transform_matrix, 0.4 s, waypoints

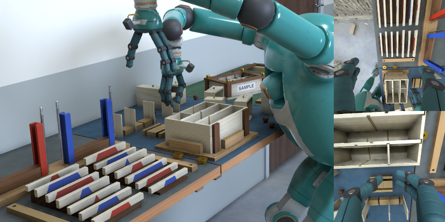R 470 -67 142, 1 0 -100, 71 71 1, 28, tips 0 -23 146, 12 22 147, -12 22 146. L 583 247 328, -1 0 -100, 63 -77 -1, 126, tips 0 75 145, 12 -74 147, -12 -74 147. Base. Camera 753 1672 598, -14 -95 -27, -99 16 -5
right matrix: -0.707 0.707 0.008 0.470 0.707 0.707 0.002 -0.067 -0.004 0.007 -1.000 0.142; gripper: 0.028; thumb: 0.000 -0.023 0.146; index: 0.012 0.022 0.147; middle: -0.012 0.022 0.146
left matrix: 0.774 0.633 -0.006 0.583 0.633 -0.774 0.004 0.247 -0.002 -0.007 -1.000 0.328; gripper: 0.126; thumb: 0.000 0.075 0.145; index: 0.012 -0.074 0.147; middle: -0.012 -0.074 0.147
base: 0.000 0.000 0.000

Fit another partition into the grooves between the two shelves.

right matrix: -0.703 0.711 -0.002 0.582 0.711 0.703 0.007 -0.189 0.007 0.004 -1.000 0.135; middle: -0.012 0.021 0.146
